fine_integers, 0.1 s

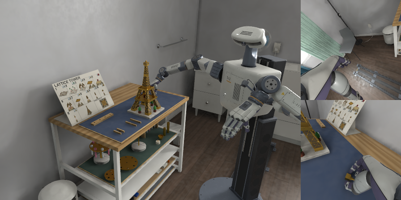R 327 -736 28, 14 39 -91, 94 -34 0, 13, tips 15 27 124, 15 67 126, 6 44 74, -10 40 66, -21 39 59. L 406 363 299, 0 0 -100, -100 0 0, 96, tips 15 12 123, 21 -106 124, 4 -106 125, -13 -107 122, -28 -104 102. Base. Camera 1042 1034 806, -34 -85 -40, -93 36 1
32737,-73584,2792,-23342,-16403,-5060,1339,1468,2669,12406,1508,6658,12556,630,4359,7380,-971,4033,6598,-2126,3875,5940,40550,36324,29874,22213,-22215,4,9600,1504,1199,12308,2111,-10566,12423,401,-10620,12530,-1255,-10690,12154,-2815,-10437,10222,0,0,0

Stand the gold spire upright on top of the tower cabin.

32788,-73493,2294,-23350,-16408,-5047,888,1568,2969,12406,1608,6158,12456,624,4373,7406,-974,4034,6562,-2109,3850,5906,40554,36320,29878,22218,-22218,15,9600,1503,1198,12309,2111,-10566,12424,401,-10620,12530,-1256,-10691,12154,-2816,-10437,10222,14,12,-3
